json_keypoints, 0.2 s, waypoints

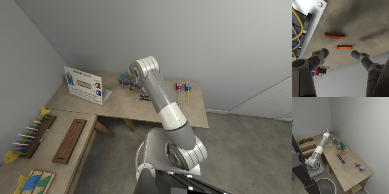R 641 275 854, 33 -42 -85, 81 58 3, 60, tips 0 -43 176, 30 125 156, 0 39 178, -30 122 159. Base. Camera 8 167 1693, 52 8 -85, 15 -99 0
{"arm": {"points": [600.9, 325.2, 955.4, 608.2, 251.9, 852.6, 673.0, 298.3, 855.1], "thumb": [0.0, -43.5, 175.6], "index": [30.3, 125.2, 156.5], "middle": [0.0, 39.5, 177.5], "ring": [-30.3, 121.9, 159.5]}, "base": [0.0, 0.0, 0.000]}

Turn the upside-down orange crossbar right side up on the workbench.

{"arm": {"points": [622.2, 314.6, 942.6, 635.4, 238.2, 842.6, 698.8, 287.7, 845.5], "thumb": [0.0, -42.7, 175.3], "index": [30.3, 124.0, 157.3], "middle": [0.0, 40.7, 177.6], "ring": [-30.3, 124.8, 156.7]}, "base": [-0.1, 0.0, 0.000]}
